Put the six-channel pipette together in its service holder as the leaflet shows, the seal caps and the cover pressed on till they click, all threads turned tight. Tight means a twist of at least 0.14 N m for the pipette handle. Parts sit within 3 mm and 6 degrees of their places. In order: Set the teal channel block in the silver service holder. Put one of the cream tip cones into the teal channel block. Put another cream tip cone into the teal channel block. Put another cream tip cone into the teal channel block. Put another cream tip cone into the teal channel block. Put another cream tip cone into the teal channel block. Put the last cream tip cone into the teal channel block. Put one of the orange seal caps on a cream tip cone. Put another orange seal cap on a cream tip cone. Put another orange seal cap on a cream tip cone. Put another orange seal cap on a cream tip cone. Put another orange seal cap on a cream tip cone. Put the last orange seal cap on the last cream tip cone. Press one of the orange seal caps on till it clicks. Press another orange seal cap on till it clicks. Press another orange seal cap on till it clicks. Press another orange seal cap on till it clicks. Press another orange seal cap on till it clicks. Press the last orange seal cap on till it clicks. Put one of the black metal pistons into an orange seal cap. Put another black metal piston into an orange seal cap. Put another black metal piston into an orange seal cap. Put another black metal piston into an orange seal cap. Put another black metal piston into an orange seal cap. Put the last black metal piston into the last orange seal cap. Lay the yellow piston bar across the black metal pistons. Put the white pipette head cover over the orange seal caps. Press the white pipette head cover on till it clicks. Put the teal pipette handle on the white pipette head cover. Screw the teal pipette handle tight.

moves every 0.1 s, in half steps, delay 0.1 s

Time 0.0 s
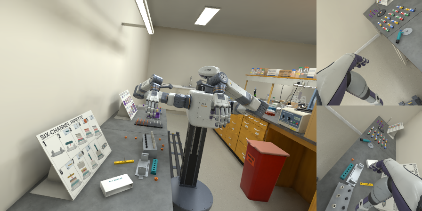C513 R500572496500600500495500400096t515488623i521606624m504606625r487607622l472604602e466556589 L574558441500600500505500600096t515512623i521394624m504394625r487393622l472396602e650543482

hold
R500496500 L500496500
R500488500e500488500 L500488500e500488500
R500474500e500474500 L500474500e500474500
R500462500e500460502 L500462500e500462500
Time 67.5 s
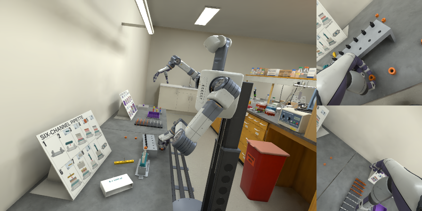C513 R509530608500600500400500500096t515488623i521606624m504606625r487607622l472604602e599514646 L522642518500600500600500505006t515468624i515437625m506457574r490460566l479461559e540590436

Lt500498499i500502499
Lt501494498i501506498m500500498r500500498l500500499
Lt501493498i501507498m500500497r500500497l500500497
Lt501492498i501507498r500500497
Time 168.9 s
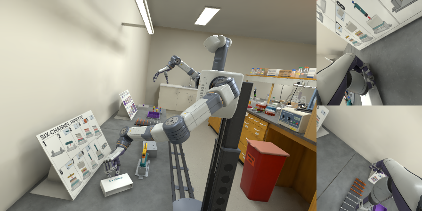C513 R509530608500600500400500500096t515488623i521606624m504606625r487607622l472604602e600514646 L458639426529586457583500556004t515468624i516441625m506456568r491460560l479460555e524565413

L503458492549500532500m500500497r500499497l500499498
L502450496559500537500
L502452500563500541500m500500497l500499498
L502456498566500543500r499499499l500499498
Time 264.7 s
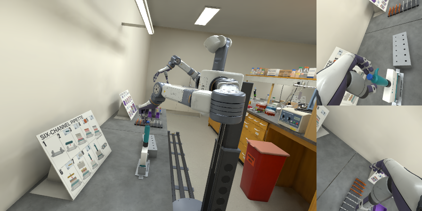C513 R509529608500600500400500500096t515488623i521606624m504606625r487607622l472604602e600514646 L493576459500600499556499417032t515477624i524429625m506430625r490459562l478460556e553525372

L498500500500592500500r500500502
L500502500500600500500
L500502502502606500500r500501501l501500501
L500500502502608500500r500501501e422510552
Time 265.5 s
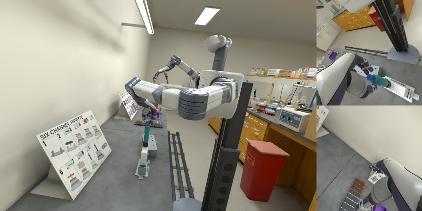C513 R509530608500600500400500500096t515488623i521606624m504606625r487607622l472604602e599514646 L493576459500600501427500432032t515477624i524429625m506430625r490460566l479461559e530529386

L500506500498606500500e439484567
L500520500498608500500e445462565
Re498504500 L500536500498586500500t500496500i500505500m500504500e460454549
L500550498498544500500e478480528
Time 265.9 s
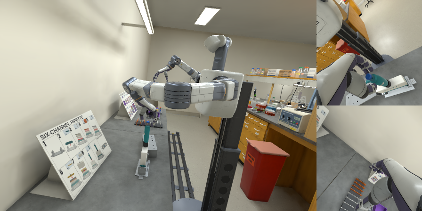C513 R509530608500600500400500500096t515488623i521606624m504606625r487607622l472604602e600513646 L492578459500600500400500499032t515477624i524430625m506430625r490460566l479461559e518525399

L500548500500512500500t500496500i500505500m500504500
L500528498t500496500i500506500m500504500
L500512498t500501500i500501500m500504500
Lt501497499i499502499m500501499
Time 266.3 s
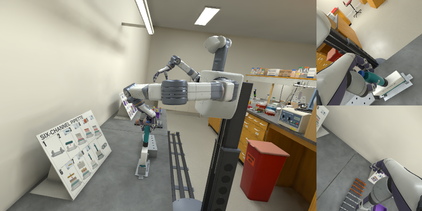C513 R509530608500600500400500500096t515488623i521606624m504606625r487607622l472604602e599515646 L492586459500600500400500510024t514474624i524435626m506435625r490460566l479461559e515524403

Lt502489497i499505498m500502498r500499498l500500498
Lt503482496i499508498m500505498r500500497l501500497
Lt502483496i499509498m500507498r500500497
L500502500500492500500r500500497l501499497
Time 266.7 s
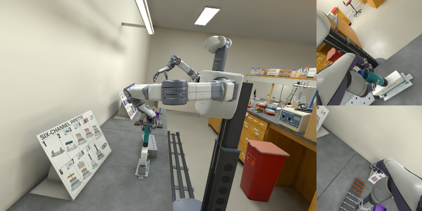C513 R509530608500600500400500500096t515488623i521606624m504606625r487607622l472604602e599515646 L492586459500600500400500510022t514472624i524435626m506434625r490460563l479461557e515524403

L500502500500456500500r500500497
L500502498500416500500i498509497r500500497l500500498e534504453
L500502498500392500500r500500497l500500498
L500502498502388500500
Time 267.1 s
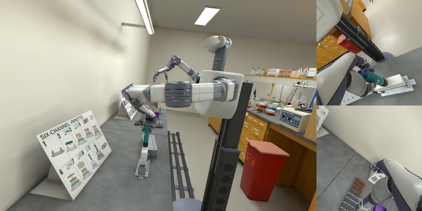C513 R509530608500600500400500500096t515488623i521606624m504606625r487607622l472604602e599514646 L492586459500600500404500472022t514472624i524435625m506435625r490460560l479460554e518525398

L500502500502386500500t503484496r500499498l500499498e569502428
L500502500500384500500
L500502500500386500500
L502502498502388500500r499499499l500499499e581488439
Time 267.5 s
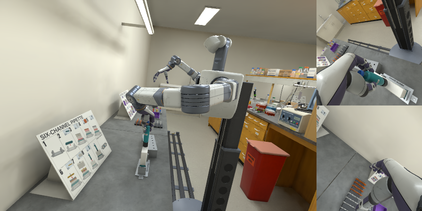C513 R509530608500600500400500500096t515488623i521606624m504606625r487607622l472604602e599514646 L492586459500600499460499408022t515472624i524435625m506435625r491459558l479459552e535525382

L502502498502392502500
L502502498500400502500
L500502500500408500500r500499499
L500502500502414500500
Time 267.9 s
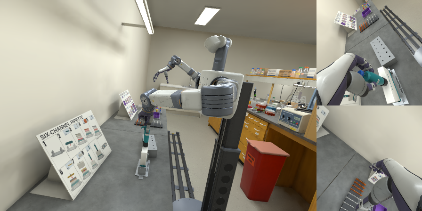C513 R509530608500600500400500500096t515488623i521606624m504606625r487607622l472604602e599514646 L493586459500600499522499402022t515472624i524435625m506435625r490458557l478459551e546522375

L500502500502420500500
L502502502500422500500e516516495
L502502502500418500500e506536500
L500502500500414502500e497558508
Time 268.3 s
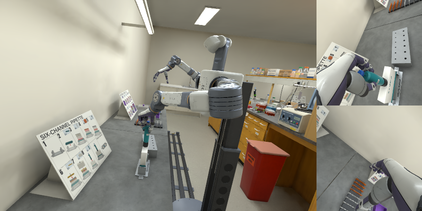C513 R509530608500600500400500500096t515488623i521606624m504606625r487607622l472604602e599514646 L493586459501600500575499434022t515472624i524435625m506435625r490458556l478458551e552524372

L498502500500406502500
L498500500500402502500
L498494500500430502500
L498486500498468500500t501484496r500499499
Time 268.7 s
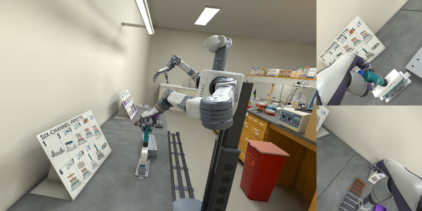C513 R509530608500600500400500500096t515488623i521606624m504606625r487607622l472604602e599514646 L493586459500600500599500484022t515472624i524435625m506435625r490458556l478458551e547532375

L500478500
L502470500
L502476500500500500500
hold
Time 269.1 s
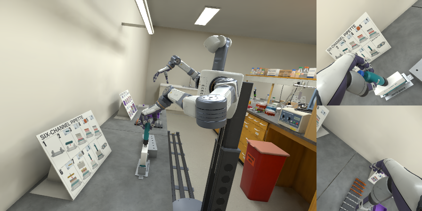C513 R509530608500600500400500500096t515488623i521606624m504606625r487607622l472604602e599514646 L493581459500600500600500491022t515472624i524435625m506435625r490457556l478458551e544532377

hold
hold
L498502500500506500500
L498506500500510498500
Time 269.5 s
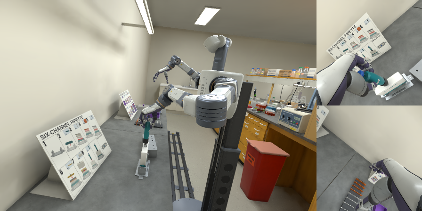C513 R509530608500600500400500500096t515488623i521606624m504606625r487607622l472604602e599514646 L493581459500600500600500491022t515472624i524435625m506435625r490457556l478458551e544532377

L500514500498510498500
L500520500
L500524500t500484495
L500522500
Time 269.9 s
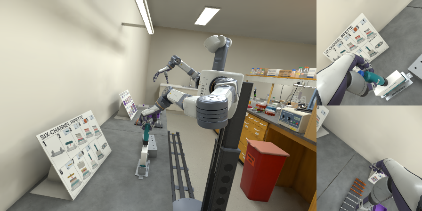C513 R509530608500600500400500500096t515488623i521606624m504606625r487607622l472604602e600514646 L492584459501600499599499485022t515472624i524435625m506435625r490457556l478458551e545533377

L500514500
hold
hold
hold
